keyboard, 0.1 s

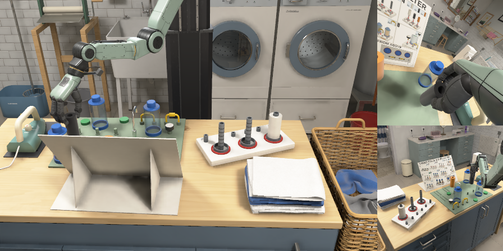R -478 721 1298, -1 100 -2, -64 -2 -77, 39, tips 20 26 149, 31 84 150, 8 84 150, -13 50 71. Camera 1725, -1 51 86, 100 2 0

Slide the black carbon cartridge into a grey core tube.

> d22 r8 s6 k1 q2 x15 ring 0 0 -1
